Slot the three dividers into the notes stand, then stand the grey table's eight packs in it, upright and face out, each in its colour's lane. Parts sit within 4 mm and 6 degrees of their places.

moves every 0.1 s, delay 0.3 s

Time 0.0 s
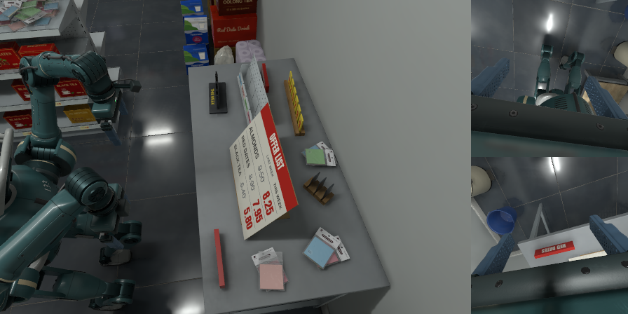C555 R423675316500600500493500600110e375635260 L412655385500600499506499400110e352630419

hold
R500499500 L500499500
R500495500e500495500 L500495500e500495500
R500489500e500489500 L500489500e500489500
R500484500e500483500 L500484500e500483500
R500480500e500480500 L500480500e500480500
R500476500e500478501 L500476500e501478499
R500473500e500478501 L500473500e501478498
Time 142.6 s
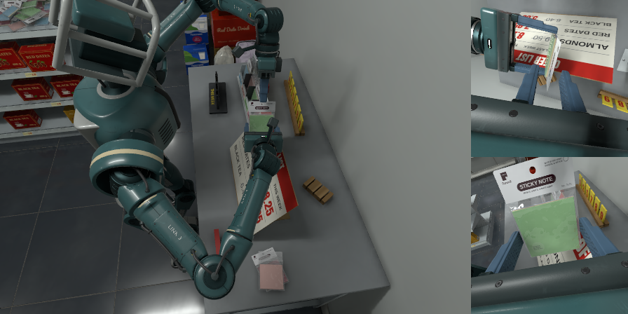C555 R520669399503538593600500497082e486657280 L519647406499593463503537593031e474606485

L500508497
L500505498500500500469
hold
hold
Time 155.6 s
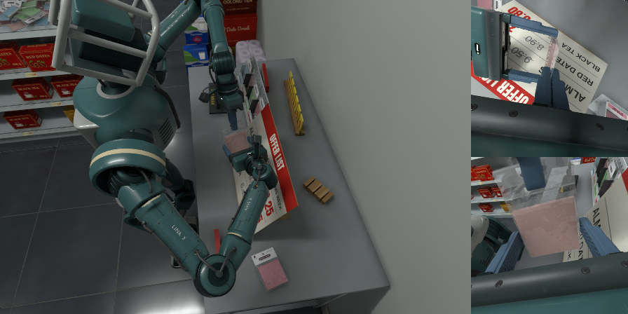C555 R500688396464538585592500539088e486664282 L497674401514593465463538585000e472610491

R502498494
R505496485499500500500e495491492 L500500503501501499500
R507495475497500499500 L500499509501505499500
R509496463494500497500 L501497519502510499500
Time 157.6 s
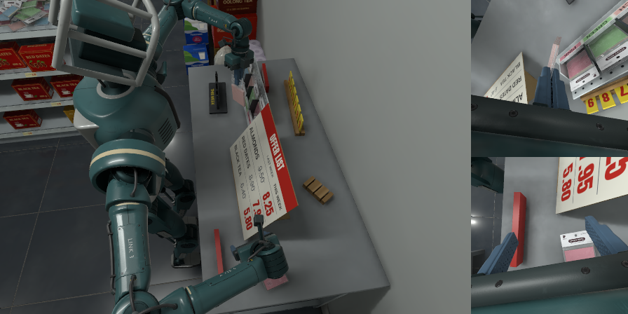C555 R510710313481587545592500539098e452646260 L500687473495599485581513557000e440633521

R529526487492500496500 L504515546505525497500
R522519492494500497500 L504513541504522497500
R516513495496500498500e512503506 L503510535504518497500
R510508497 L502506526503514498500
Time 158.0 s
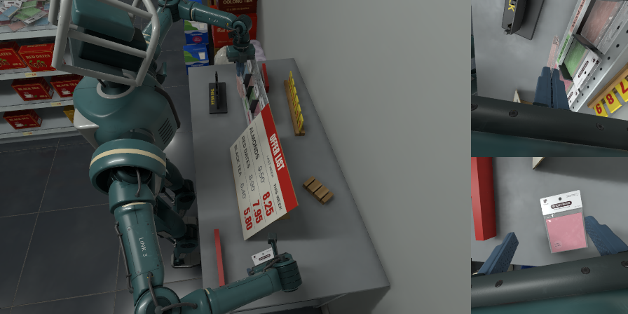C555 R523724300487594530592500538098e461651263 L502695497497600494598504519000e433637524

L502503516502509499500
L502502508501505499500
hold
L500500501
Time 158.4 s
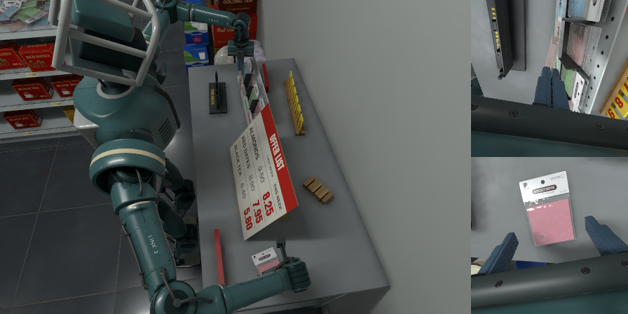C555 R530731298490596524592500539098e467654266 L503699511499600500600501492000e430639524

hold
hold
hold
R500503501 L502501500
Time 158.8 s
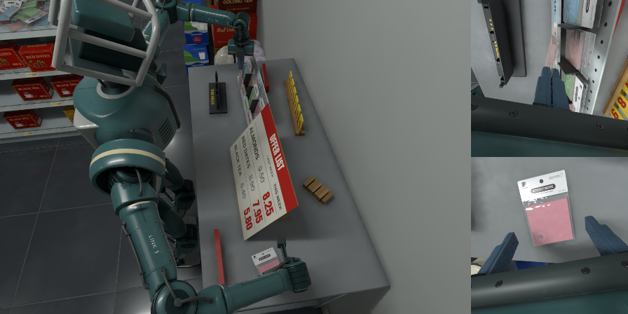C555 R530731298490596524592500539098e467654266 L503700514500600501599500487000e430639524

R499508501500501500500 L505503501
R499514502 L509506502
R498519502499501500500 L513507503
R498520502499501500500 L515509504500499500500
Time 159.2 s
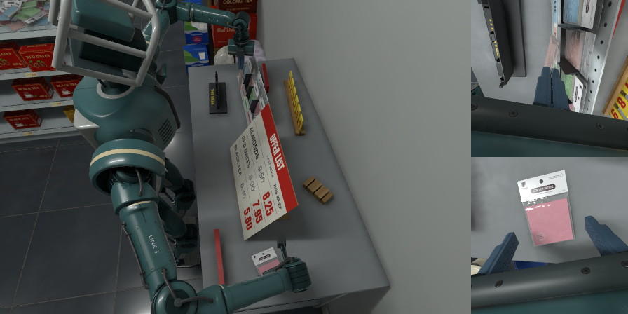C555 R530731298490596524592500539098e467654266 L504700514500600501599500487000e430639524

R499518501 L515509505500497500500
R500516500 L512510504500493500500
R500514500 L510511502500489500500
R500510500 L507513501500486500500e510500497
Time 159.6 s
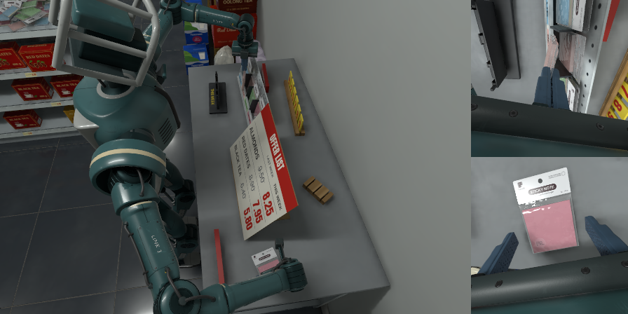C555 R529737299490597524593500537098e468656267 L508702515500600501599500488000e435639523

R500506500 L505513500500485501500e509499497
L504513500500488503500
L503514500500494504500
R500500500 L503513500500498504500
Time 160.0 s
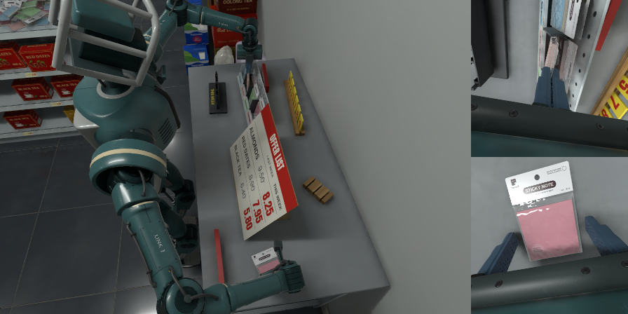C555 R529744299490597524593500537098e469658268 L513707516499600500600501499000e440640522

L501510500
L500507500500500501500
hold
hold
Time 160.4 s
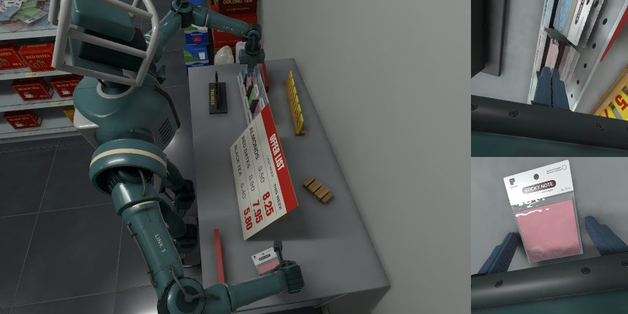C555 R529745299490597524593500537098e469659268 L514713516494600500599506513000e445640520

L500500500
R500500500500501500470
hold
R500500500500500500500
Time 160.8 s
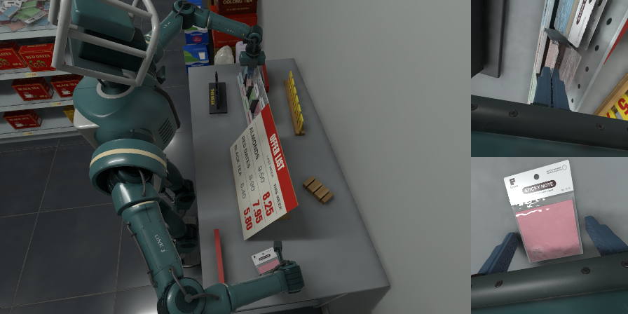C555 R529745299490597524593500537098e469659268 L514715516493600500599507514000e446641520

hold
hold
hold
R500499500
